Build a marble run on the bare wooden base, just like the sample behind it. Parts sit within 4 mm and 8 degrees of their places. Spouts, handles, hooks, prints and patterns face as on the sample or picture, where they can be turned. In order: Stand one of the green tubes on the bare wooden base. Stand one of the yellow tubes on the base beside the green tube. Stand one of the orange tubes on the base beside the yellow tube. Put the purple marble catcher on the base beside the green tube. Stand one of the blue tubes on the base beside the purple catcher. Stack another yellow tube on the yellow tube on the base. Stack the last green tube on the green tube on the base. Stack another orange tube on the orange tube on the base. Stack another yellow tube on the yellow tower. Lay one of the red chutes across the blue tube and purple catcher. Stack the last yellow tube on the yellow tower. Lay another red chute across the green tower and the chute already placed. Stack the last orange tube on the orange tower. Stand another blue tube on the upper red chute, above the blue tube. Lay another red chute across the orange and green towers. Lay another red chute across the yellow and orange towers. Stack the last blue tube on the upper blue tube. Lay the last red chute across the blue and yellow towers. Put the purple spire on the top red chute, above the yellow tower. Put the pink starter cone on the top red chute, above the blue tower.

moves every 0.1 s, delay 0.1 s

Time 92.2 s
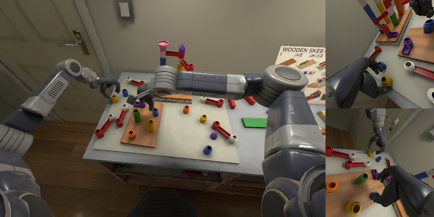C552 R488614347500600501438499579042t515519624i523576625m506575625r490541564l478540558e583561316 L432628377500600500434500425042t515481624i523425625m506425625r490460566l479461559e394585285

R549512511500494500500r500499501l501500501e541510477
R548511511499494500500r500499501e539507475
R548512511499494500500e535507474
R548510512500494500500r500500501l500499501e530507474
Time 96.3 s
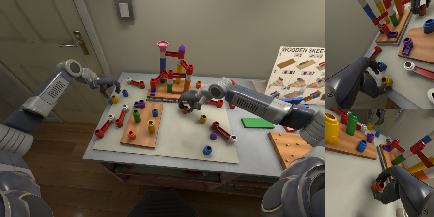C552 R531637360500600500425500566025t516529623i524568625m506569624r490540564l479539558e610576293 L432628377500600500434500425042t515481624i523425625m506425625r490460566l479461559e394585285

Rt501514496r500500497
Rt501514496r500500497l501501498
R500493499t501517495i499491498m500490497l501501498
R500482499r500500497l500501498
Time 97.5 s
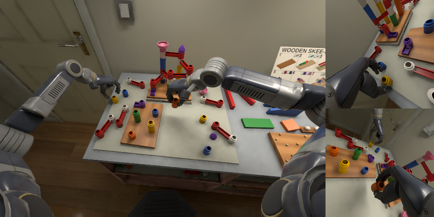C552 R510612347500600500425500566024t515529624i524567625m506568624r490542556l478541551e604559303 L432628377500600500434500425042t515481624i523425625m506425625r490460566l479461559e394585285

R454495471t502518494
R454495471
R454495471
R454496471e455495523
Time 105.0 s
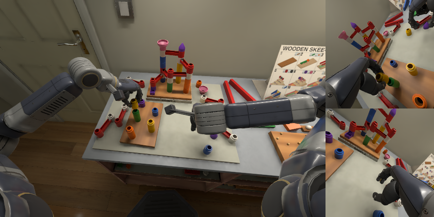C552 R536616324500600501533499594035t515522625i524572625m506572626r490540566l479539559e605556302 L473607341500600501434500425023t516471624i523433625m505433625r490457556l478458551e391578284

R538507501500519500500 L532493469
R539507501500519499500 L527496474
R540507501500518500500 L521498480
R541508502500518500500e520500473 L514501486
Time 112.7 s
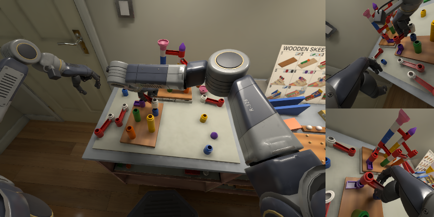C552 R482616358500600500562500579015t516534623i524564625m507563624r489543556l478542551e541552320 L420602359500600500434500425044t514483624i523424625m506424625r490459566l479460559e383576271

hold
hold
hold
hold
Ri498489497
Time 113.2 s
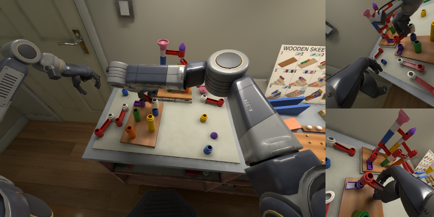C552 R482616359500600500562500579015t516534623i524564625m507563624r489543556l478542551e541552320 L420602359500600500434500425044t514483624i523424625m506424625r490459566l479460559e383576271

R502499499 L502498498
R503499499
L502499499
hold
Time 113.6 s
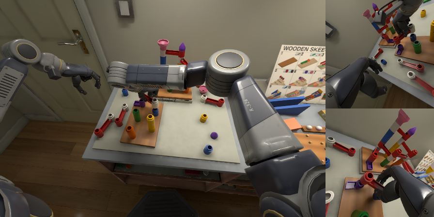C552 R482616359500600500562500579015t516534623i523564625m507563624r489543556l478542551e541552320 L420602359500600500434500425044t514483624i523424625m506424625r490459566l479460559e383576271

R501499499t502523491
hold
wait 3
R500504498501497500500
R500509497502495501500
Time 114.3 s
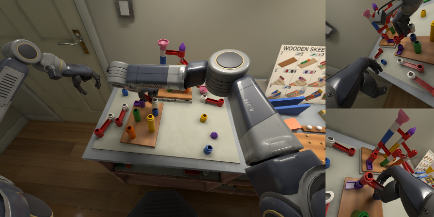C552 R482617358500600501561499580015t516534623i523564625m507563624r489543556l478542551e542553321 L421602359500600500434500425044t514483624i523424625m506424625r490459566l479460559e383576271

R500511497502496501500
R500511498502497500500
R500509498t501522491
R501507499
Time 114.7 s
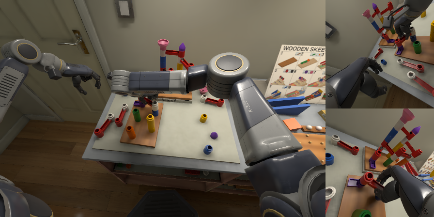C552 R482621358500600503557498582015t516534623i523564625m507563624r489543556l478542551e542555321 L420602359500600500434500425044t514483624i523424625m506424625r490459566l479460559e383576271

R501508499e497503500
R501509499e497503500
Re499502499
hold
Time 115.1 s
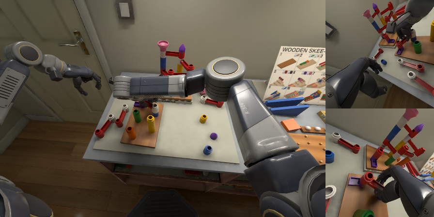C552 R482625358500600503557497582015t516534623i523564625m507563624r489543556l478542551e542557321 L420603359500600500434500425044t514483624i523424625m506424625r490459566l479460559e383577271

R501501498499500500500
hold
Rt502523490
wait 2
R502504498
R502506498
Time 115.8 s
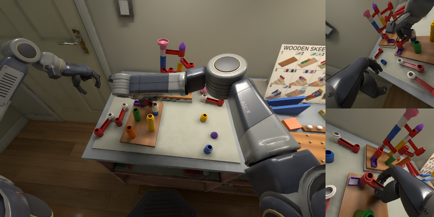C552 R482624358500600503557498582015t516534623i523564625m507563624r489543556l478542551e542555321 L420601359500600500434500425044t514483624i523424625m506424625r490459566l479460559e383576271

R502506498499500500500t502524490i499488496m499486494
hold
Rt501525490
hold
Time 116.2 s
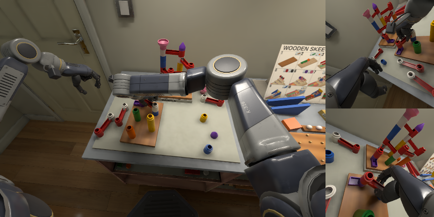C552 R482624358500600503557498582015t516534623i524564625m507563624r489543556l478542551e542556321 L420601359500600500434500425044t514483624i523424625m506424625r490459566l479460559e383576272

hold
R501503498500500500500t500513496i499494499m499493498
R501501499t501500500i500499500m500499500
R501500499t500499500i500501500m500501500
R501499499t500498500i500503500m500503500
R501498498t500497500i500504500m500504500
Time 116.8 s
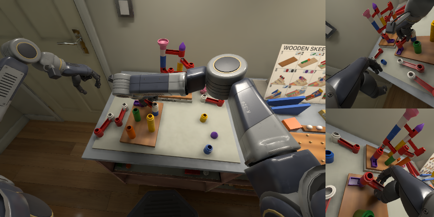C552 R482624358500600503557498582019t516531623i524566625m506565624r489543556l478542551e542556321 L420601359500600500434500425044t514483624i523424625m506424625r490459566l479460559e383576271

R501495498t500501500i500501500m500500499
R501487499t500490500i500508500m500508500r500499502l500499502
R503478499500499500500t499489501i500507500m500508501r500499504l500499503 L502499500t501496500i501504500m500504500
R514472497500496500500r501497505l501498506e519481500 L506502506500499500500i500502500m500502500
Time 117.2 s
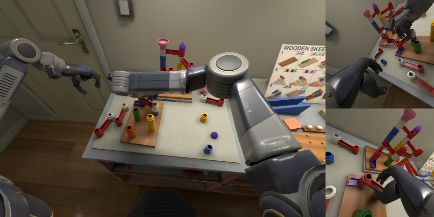C552 R482619358500600503556498583034t516524624i524573625m506572625r490542558l478541553e543553321 L421601359500600500434500425042t515482624i523425625m506425625r490459566l479460559e383576271

R527472494500491500500r500499506l501499504 L512505514501498499500t501486498i500506499m500506499r500500498l500500498
R540483492500487500500t500498500i500501500m500501500l500500503 L520509525501496499500t500498500i500502500m500501500r500501500l500501500
R547496490499485500500m500501500r500501503l500500502e558490495 L526513533501494499500t501489498i500507499m500506499r500500499l500500499
R547504491499483500500t500499500r500500502e559493490 L529515538502493499500t500505501i500499501m500499501r500500501l500500501
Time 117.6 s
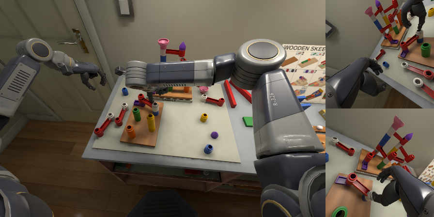C552 R497611355499600503541498591041t515519624i524575625m506575625r490541564l478540557e564546320 L428605370501600501438501421029t515474623i524430625m506429625r490460565l479461559e388577280

R545507491499483500500r500500502e558495485 L529516539503492499500m500499501l500500501
R542509491499483500500l501500501e555498481 L529516539503492499500
R541509490499482500500r500500501e553498476 L529516540503491499500i500499500
R541508491500482500500 L529516540503491499500
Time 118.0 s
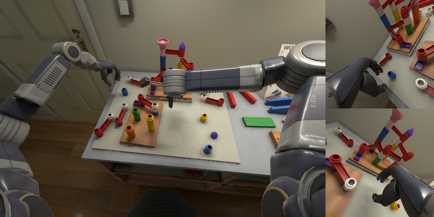C552 R516615352499600501515499599042t515518624i524575625m506575625r490540566l479540559e588544312 L440613388503600504448505415034t515478624i524428626m506429625r490460566l479461560e398577292

R542508491500483500500l500499501 L529516540503491499500
R543509490499483499500 L528516538503492499500
R543509490499483499500 L526515535503493499500
R542509491499484500500e542510454 L521514529503494499500
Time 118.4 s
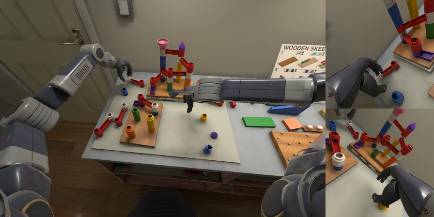C552 R534619348500600500489500599042t515518624i524575625m506575625r490540566l478539560e609545295 L451620405504600507459508409035t515478624i524428626m506429625r490460566l479461560e413577304

R541509491500486500500e534511455 L516513523502496499500
R535510492500489500500e522504464 L510511514501497500500
R527510494500491499500 L505508506501498500500
R517508496500494499500 L501505502
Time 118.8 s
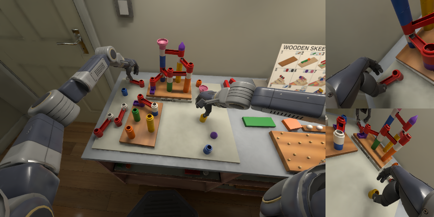C552 R549623346500600500471500596042t515518624i524575625m506575625r490540566l478539560e620547279 L456625412504600509463510408035t515478624i524428626m506429625r490460566l479461560e423577309

R508506497500497500500 L500502500
R503504499500498500500
R501502499 L499499499
hold
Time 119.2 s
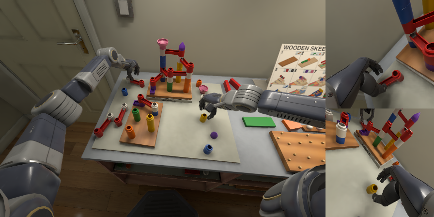C552 R552625345500600500468500595042t515518624i524575625m506575625r490540566l478539560e621547277 L457625413504599509463510408035t515478624i524428626m506429625r490460566l479461560e424577309

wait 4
R498499499 L498499498
hold
hold
hold
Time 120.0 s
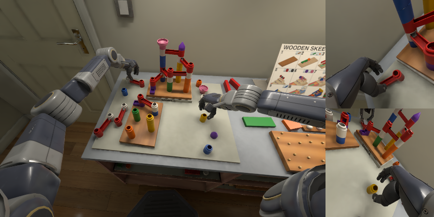C552 R551625345500600500468500595042t515518624i524575625m506575625r490540566l478539560e621548277 L456625413504599509463510408035t515478624i524428626m506429625r490460566l479461560e424577309

R499503499 L500500498
R499507499500501499500
R499511500
R499512500500500500500
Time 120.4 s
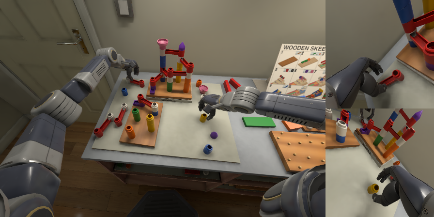C552 R551628345501600500469500595042t515518624i524575625m506575625r490540566l478539560e621550278 L456625413504599509463510408035t515478624i524428626m506429625r490460566l479461560e424577309

R499513499
R500513499t500502500i500498500m500498500
R499510499t500505500
R499506499t500502500
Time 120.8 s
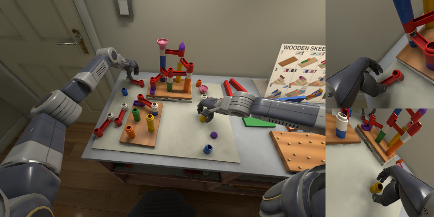C552 R551634345500600500468500595039t515520624i524574625m506574625r490540566l478539560e621555279 L456625413504599509463510408035t515478624i524428626m506429625r490460566l479461560e424577309

R500503499t500506499i500497500m500497499r500500499l500500499
Rt500499500i500499500m500499500r501500500l501500500
Rr500500501
Rt500498500r500500501
Rt500504500i500498500m500498500r500500499
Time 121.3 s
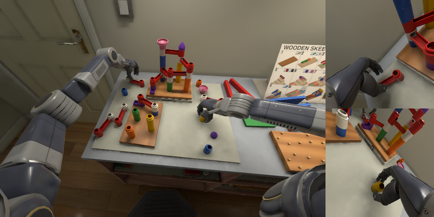C552 R551635345500600500468500595036t515521624i524572625m506573625r490540567l479539560e621556279 L456625413504599509463510408035t515478624i524428626m506429625r490460566l479461560e424577309

Rt500501500i500498500r500500499
Rt500506499i499497499m500497499l500500499
Rt500501500i500498500m500498500l499500500
Rt500506499i500498500m500498500
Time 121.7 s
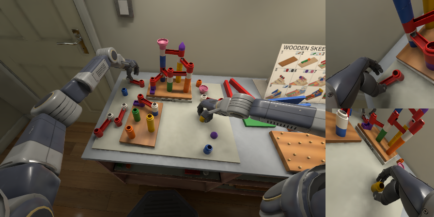C552 R551635345500600500468500595029t515526624i523569625m506570625r490540566l479539559e621556279 L456625413504599509463510408035t515478624i524428626m506429625r490460566l479461560e424577309

Rt501514497i499494499m500494498r500500497l500501498
Rt502522493i499490497m499490496
Rt502522493i499489497m499488496r500500497l501501497
Rt502523492i499488497m500487496r500500497l501501498
